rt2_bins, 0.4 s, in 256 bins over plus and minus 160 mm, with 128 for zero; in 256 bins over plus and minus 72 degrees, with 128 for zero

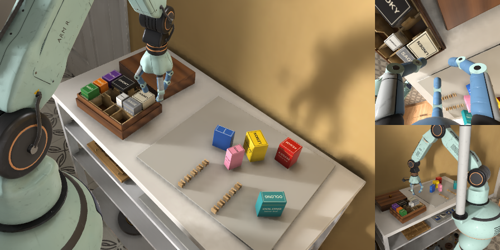R 467 180 117, -2 1 -100, 57 -82 -2, 50, tips 0 -33 146, 29 16 146, -29 17 146. Base. Camera -69 -485 824, 51 49 -71, 73 -68 5

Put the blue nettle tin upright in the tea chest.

0 149 54 129 128 127 116 186 128 128 128 128 128 128 128 128 128 128 128 128
